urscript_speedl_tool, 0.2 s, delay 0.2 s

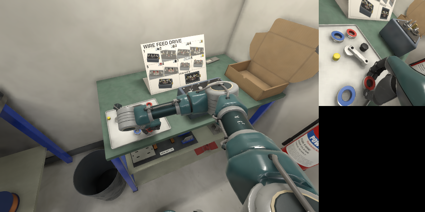R -48 571 364, 1 100 -1, 69 0 72, 29, tips 15 23 124, 24 67 126, 6 67 125, -10 40 61, -21 40 55. Camera 1441, 0 74 67, 100 0 0

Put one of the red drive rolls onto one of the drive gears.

speedl(in_tool([-0.062, 0.164, -0.147, 0.03, -0.02, -0.48]), a=5)
rq_move(217)
set_thumb([0.004, -0.012, 0.005])
set_index([-0.001, 0.008, 0.001])
set_middle([0.001, 0.005, 0.001])
set_ring([0.001, 0.004, -0.008])
set_little([-0.001, 0.005, -0.003])
